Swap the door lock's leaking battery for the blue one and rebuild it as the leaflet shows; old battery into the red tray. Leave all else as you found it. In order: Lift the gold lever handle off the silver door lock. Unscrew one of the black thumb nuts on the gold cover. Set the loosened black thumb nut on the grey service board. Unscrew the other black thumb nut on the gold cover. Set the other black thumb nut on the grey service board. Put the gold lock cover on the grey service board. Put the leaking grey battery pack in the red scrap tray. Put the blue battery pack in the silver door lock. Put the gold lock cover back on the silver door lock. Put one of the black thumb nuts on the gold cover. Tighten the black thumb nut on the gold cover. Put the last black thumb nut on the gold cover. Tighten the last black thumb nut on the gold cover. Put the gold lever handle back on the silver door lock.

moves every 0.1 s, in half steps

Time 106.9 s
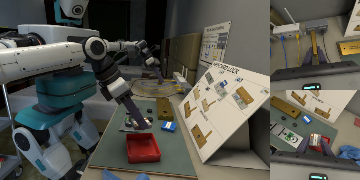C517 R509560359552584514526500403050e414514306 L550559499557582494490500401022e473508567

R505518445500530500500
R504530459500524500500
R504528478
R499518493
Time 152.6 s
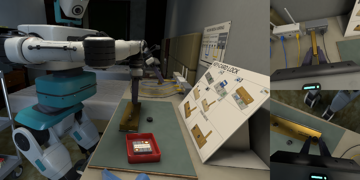C517 R503570433500600500479500598033e476505362 L550559499557582494490500401022e473508567

R500500500499398499500
R500500500499438499500
R500500500500478500500
hold
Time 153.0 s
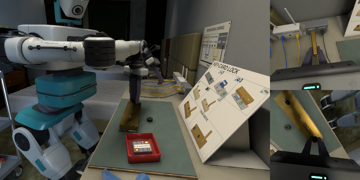C517 R503570433500600500435500576025e476505362 L550559499557582494490500401022e473508567

R499500499500502500490
hold
hold
hold
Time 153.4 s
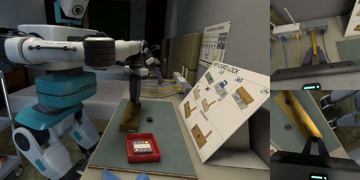C517 R503570433500600500435500576025e476505362 L550559499557582494490500401022e473508567

R500500500499546501500
R499500499499592501500
R499500499500608500500
R499500499500608500500
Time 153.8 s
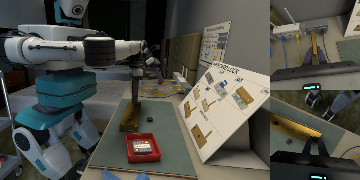C517 R503570433500600500496500600025e476505362 L550559499557582494490500401022e473508567

R500500500500608500500
R500500500500610500500
R500500500500610500500
R500500500500608500500
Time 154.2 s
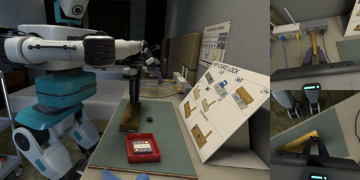C517 R503571432500600500571500570025e476504362 L550559499557582494490500401022e473508567

R500500500500608500500
R500500500500610500500
R500500500500610500500
R500500500500608500500
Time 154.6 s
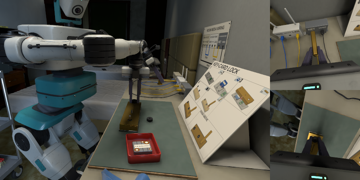C517 R503571432500600500600500494025e476504362 L550559499557582494490500401022e473508567

R500500500500608500500
R500500500500610500500
R500500500500610500500
R500500500500608500500
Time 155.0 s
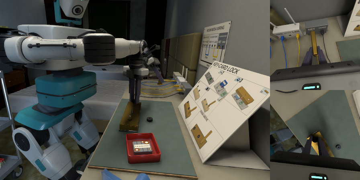C517 R503571432500600500562500422025e476503362 L550559499557582494490500401022e473508567

R500500500500608500500
R500500500500610500500
R500500500500610500500
R500500500500610500500
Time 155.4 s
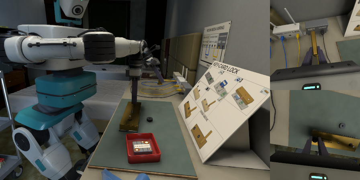C517 R503571433500600500484500401025e476502362 L550559499557582494490500401022e473508567

R500500500500608500500
R501500499500608500500
R501500499500610500500
R501500499500610500500
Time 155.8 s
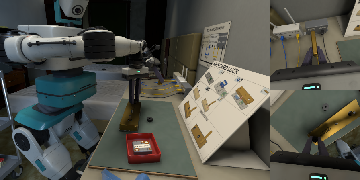C517 R503571433500600500416500446025e476501363 L550559499557582494490500401022e473508567

R501500499500608500500
R501500499500602500510e500500500
R500500500500564500508
hold
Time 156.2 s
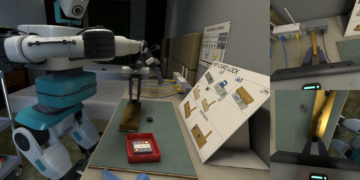C517 R503571433500600500400500502025e476500362 L550559499557582494490500401022e473508567

R500500500500502500500
hold
hold
R499500499500492500500
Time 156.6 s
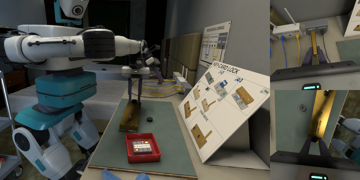C517 R503571433500600500400500502033e476500362 L550559499557582494490500401022e473508567

R499500499500454500500
R500500500500412500500
R500500500500394500500
R500500500500392500500
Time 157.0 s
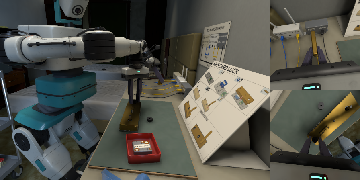C517 R503571432500600500420500441033e476501362 L550559499557582494490500401022e473508567

R500500500500392500500
R501500501500390500500
R501500501500390500500
R500500500500392500500
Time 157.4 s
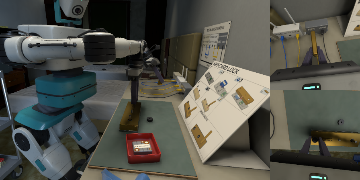C517 R503571433500600500490500400033e476502363 L550559499557582494490500401022e473508567

R499500499500392500500
R499500499500390500500
R500500500500390500500
R500500500500392500500
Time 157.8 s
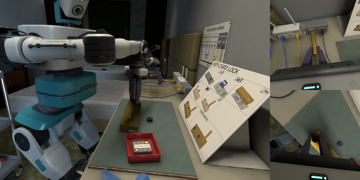C517 R503571432500600499568500426033e476503363 L550559499557582494490500401022e473508567

R500500500500392500500
R500500500500392500500
R500500500501392501500
R500500500501390501500
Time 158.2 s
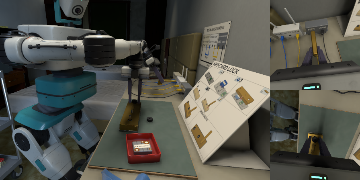C517 R503571432500600500600500501033e476504362 L550559499557582494490500401022e473508567

R500500500500390500500
R500500500500392500500
R499500501500392500500
R500500500500390500500
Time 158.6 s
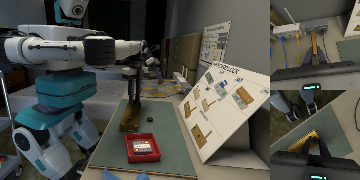C517 R503571432500600500566500575033e476505362 L550559499557582494490500401022e473508567

R500500500500390500500
R500500500500392500500
R500500500500392500500
R500500500500392500487
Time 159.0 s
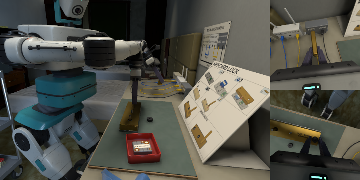C517 R503571433500600500489500599033e476505362 L550559499557582494490500401022e473508567

R500500500500392500500
R500500500500398500500
R500500500499436499500
hold
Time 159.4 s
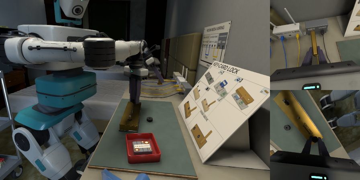C517 R503571433500600500435500576026e476505362 L550559499557582494490500401022e473508567

hold
R500500500500500500490
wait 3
R500500500500544500500
R500500500500586500500
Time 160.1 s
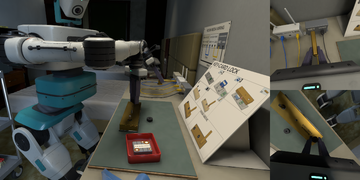C517 R503571433500600500454500589025e476505362 L550559499557582494490500401022e473508567

R500500500500600500500
R500500500500602500500
R500500500500602500500
R500500500500600500500
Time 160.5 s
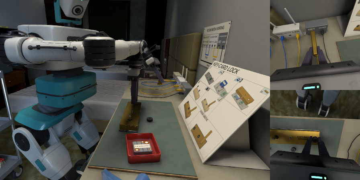C517 R503571433500600500530500595025e476505362 L550559499557582494490500401022e473508567

R500500500500600500500
R500500500500602500500
R500500500500602500500
R500500500500602500500
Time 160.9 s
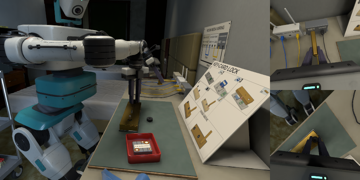C517 R503571433500600500588500547025e476504362 L550559499557582494490500401022e473508567

R500500500500600500500
R500500500500600500500
R500500500500602500500
R500500500500602500500
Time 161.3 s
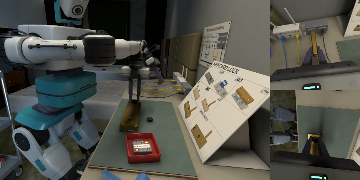C517 R503571432500600500596500472025e476504362 L550559499557582494490500401022e473508567

R500500500500602500500
R500500500500602500500
R500500500500600500500
R500500500500600500500
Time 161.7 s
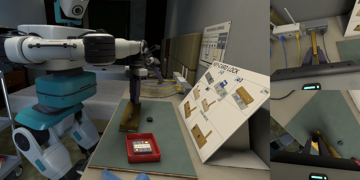C517 R503571433500600500549500413025e476503363 L550559499557582494490500401022e473508567

R500500500501602499500
R500500500500602500500
R500500500500600500500
R500500500500600500500
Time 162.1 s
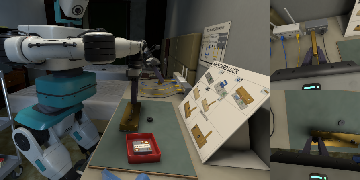C517 R503571433500600500474500404025e476502362 L550559499557582494490500401022e473508567

R500500500500602500500
R500500500500602500500
R500500500500602500500
R500500500500602500500
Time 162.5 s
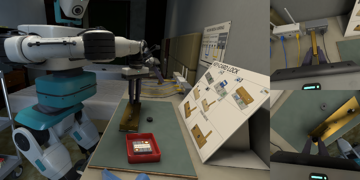C517 R503571433500600500413500450025e476501362 L550559499557582494490500401022e473508567

R500500500500600500500
R500500500500594500510e500500500
R500500500500558500508
R500500500500520500500
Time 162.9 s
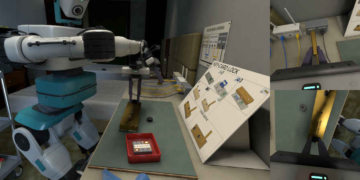C517 R503571433500600500400500503025e476501362 L550559499557582494490500401022e473508567

hold
hold
hold
R500500500500492500500
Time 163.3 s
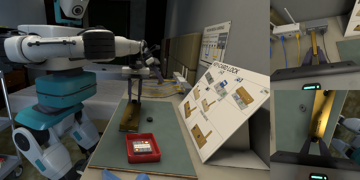C517 R503571433500600500400500502033e476501362 L550559499557582494490500401022e473508567

R500500500500452500500
R500500500500412500500
R500500500500396500500
R500500500500392500500
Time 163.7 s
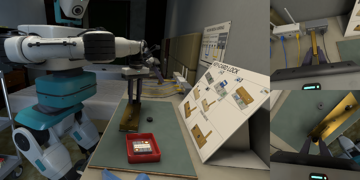C517 R503571433500600500419500441033e476502362 L550559499557582494490500401022e473508567

R500500500500390500500
R500500500500390500500
R500500500501392499500
R500500500501392499500
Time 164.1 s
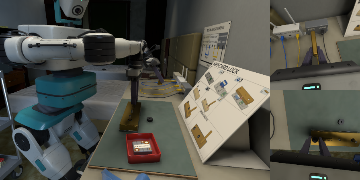C517 R503571433500600500490500401033e476503362 L550559499557582494490500401022e473508567

R500500500500390500500
R500500500500390500500
R500500500500392500500
R499500499500392500500
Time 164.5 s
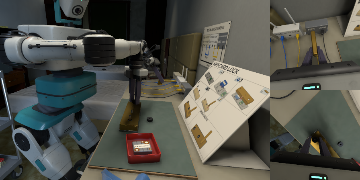C517 R503571433500600500567500426033e476504362 L550559499557582494490500401022e473508567

R500500500500392500500
R500500500500392500500
R500500500500390500500
R500500500500390500500
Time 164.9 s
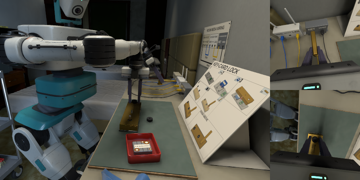C517 R503571432500600500600500500033e476504362 L550559499557582494490500401022e473508567

R500500500500392500500
R500500500500392500500
R500500500500390500500
R500500500500390500500
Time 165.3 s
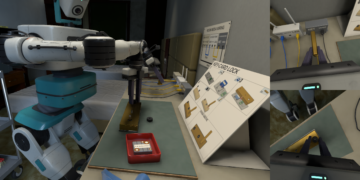C517 R503571432500600500567500575033e476505362 L550559499557582494490500401022e473508567

R500500500500392500500
R500500500500392500500
R500500500500392500500
R500500500500392500487
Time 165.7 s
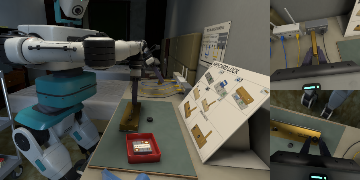C517 R503571433500600500490500599033e476505362 L550559499557582494490500401022e473508567

R500500500500390500500
R500500500499398499500
R500500500499438499500
R499500499499478501500
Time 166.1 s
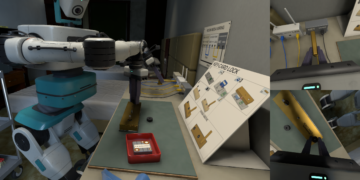C517 R503571433500600500436500577026e476505362 L550559499557582494490500401022e473508567

hold
R499500499500500500490
hold
hold
hold
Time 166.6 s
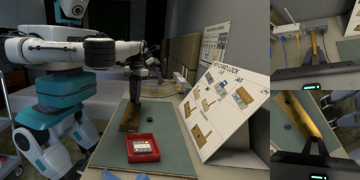C517 R503571433500600500435500576026e476506362 L550559499557582494490500401022e473508567

R500500500499546499500
R500500500500590500500
R499500499500604500500
R499500499500604500500
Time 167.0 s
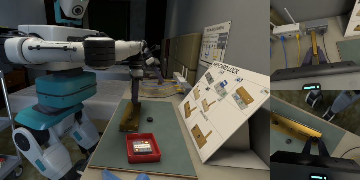C517 R503571433500600500494500600026e476505362 L550559499557582494490500401022e473508567

R500500500499604501500
R500500500500604500500
R500500500500604500500
R500500500500604500500
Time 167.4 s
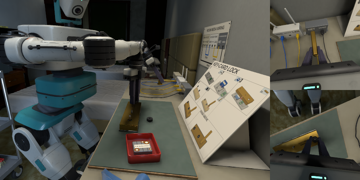C517 R503571432500600500567500574026e476505362 L550559499557582494490500401022e473508567

R500500500500606500500
R500500500500606500500
R500500500500604500500
R500500500500604500500
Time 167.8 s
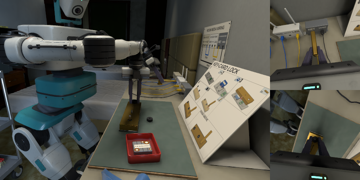C517 R503571432500600500600500503026e476504362 L550559499557582494490500401022e473508567

R500500500500604500500
R500500500500604500500
R500500500500604500500
R500500500500604500500
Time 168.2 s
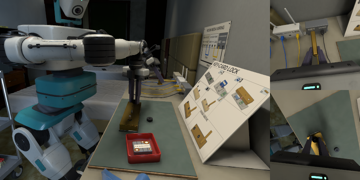C517 R503571432500600500572500431026e476503362 L550559499557582494490500401022e473508567

R500500500500604500500
R500500500500606500500
R500500500500606500500
R500500500500604500500
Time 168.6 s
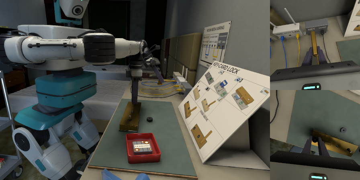C517 R503571433500600500500500400026e476503362 L550559499557582494490500401022e473508567

R500500500500604500500
R500500500500604500500
R500500500500604500500
R500500500500606500500
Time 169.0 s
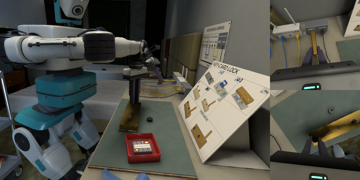C517 R503571433500600500429500430026e476502362 L550559499557582494490500401022e473508567

R500500500500606500500e500500500
R501500499500598500500
R501500499500562500500
hold
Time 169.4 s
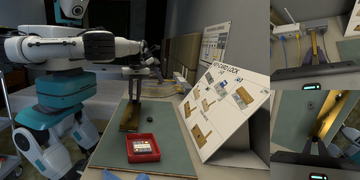C517 R503571433500600500402500479024e476501362 L550559499557582494490500401022e473508567

R500500500500506500500
hold
hold
R500500500500502500512
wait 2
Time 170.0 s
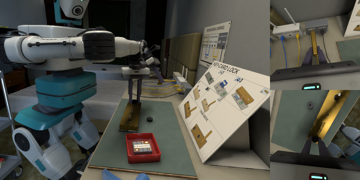C517 R503571433500600500402500480036e476501362 L550559499557582494490500401022e473508567

hold
hold
hold
R499500499500454500500
R499500499500408500500
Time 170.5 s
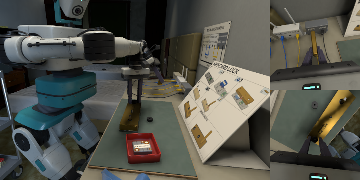C517 R503571432500600500410500457036e476502362 L550559499557582494490500401022e473508567

R500500500500392500500
R501500501500392500500
R500500500500392500500
R500500500500390500500
